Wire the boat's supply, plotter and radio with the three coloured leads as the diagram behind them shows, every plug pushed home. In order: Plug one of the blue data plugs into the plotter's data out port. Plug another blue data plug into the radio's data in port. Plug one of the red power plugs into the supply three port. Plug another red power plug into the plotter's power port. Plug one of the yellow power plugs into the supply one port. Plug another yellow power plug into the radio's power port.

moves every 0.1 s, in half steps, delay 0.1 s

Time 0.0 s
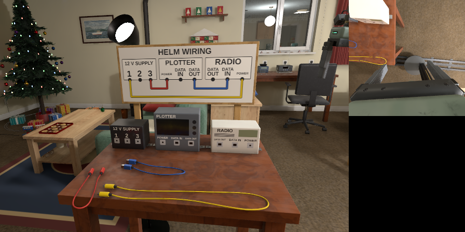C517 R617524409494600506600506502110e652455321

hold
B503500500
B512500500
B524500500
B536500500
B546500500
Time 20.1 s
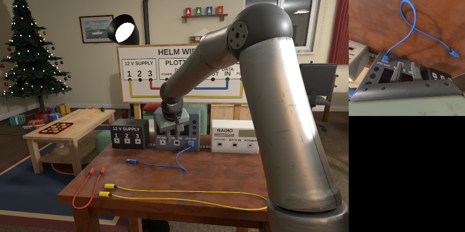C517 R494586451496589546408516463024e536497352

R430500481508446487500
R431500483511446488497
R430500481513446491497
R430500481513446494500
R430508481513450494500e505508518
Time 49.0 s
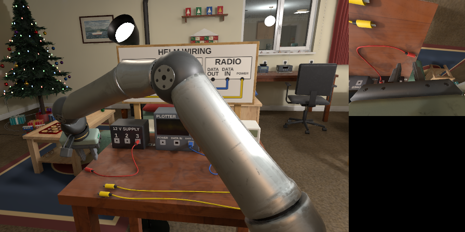C517 R423592426496588547400500493030e502514358

hold
hold
R500500500
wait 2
R499502503500488500497
R498504504500474500500
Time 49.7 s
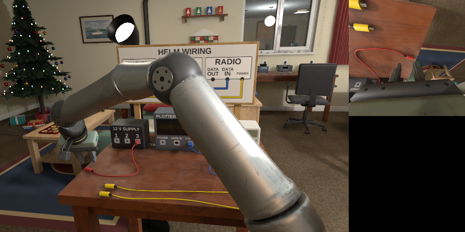C517 R422593426496588547400500491028e501515358

R497506507500460500500e530492521
R496508508500450500500
R495508511500446500500
R493508507500444500500
R496510508498444501500
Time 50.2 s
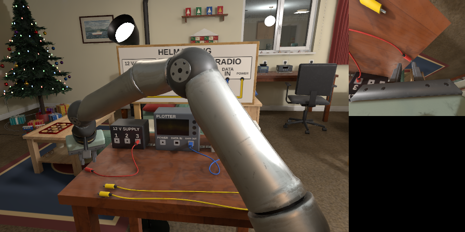C517 R421595428477588541413500450027e509513363

R497510507498444501500
R496510505500446500500
R495510503500450500500
R498512504500460500500e530528550
R499516506500470500500e521526539
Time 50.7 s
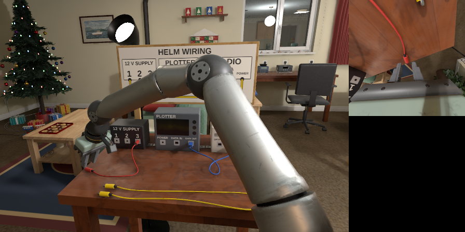C517 R420598429460588524448500414027e519517375

R498526504500484500500e505520523
R498532501e496516512
R498526501
R498514501
R500506500
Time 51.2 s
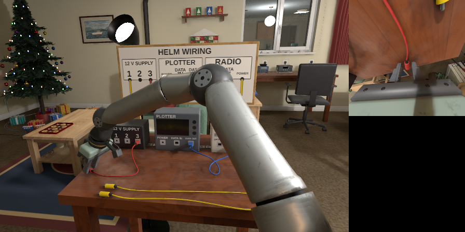C517 R419605430458588520457500410027e521522381

R500502500500500500473
hold
hold
hold
R503498501
R509478503500506500500
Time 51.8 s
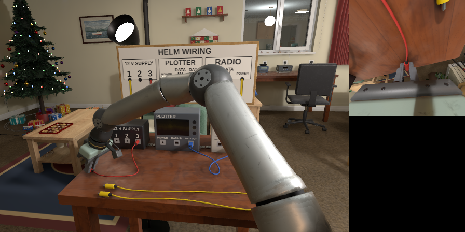C517 R419605430458588520457500410013e521522381

R522454507500512500500
R540438514500520500500
R559438521500530500500
R578458528499542498500
R593482532499552498500
